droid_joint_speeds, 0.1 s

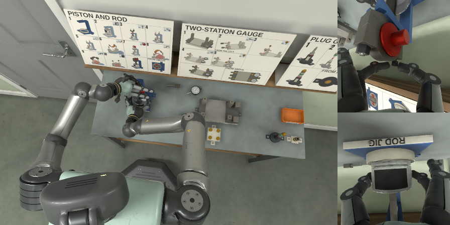R joints 64 5 -121 88 -5 -82 36, 562 60 56, 87 0 -50, 0 100 0, 77, tips 0 -52 145, 23 78 145, 0 43 145, -23 77 145. L joints 27 24 -23 110 -67 -46 -19, 602 52 219, 57 -48 -67, 61 79 -5, 15, tips 0 17 129, 23 -96 135, 0 -15 131, -23 -100 132. Torso joints 849. Base. Camera 156 -157 1307, 27 3 -96, 12 -99 0

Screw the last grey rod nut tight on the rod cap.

[-0.01, -0.01, 0.01, -0.02, 0.00, 0.01, 0.00, 0.51, 0.000, 0.000, 0.000, 0.000, 0.000, 0.000, 0.000, 0.000, 0.000, 0.000, 0.000, 0.000, -0.04, -0.05, -0.85, 0.22, 1.77, -1.52, 0.13, 0.88, 0.000, 0.000, 0.000, 0.000, 0.000, 0.000, 0.000, 0.000, 0.000, 0.000, 0.000, 0.000, 0.001, 0.000, 0.000, 0.00]
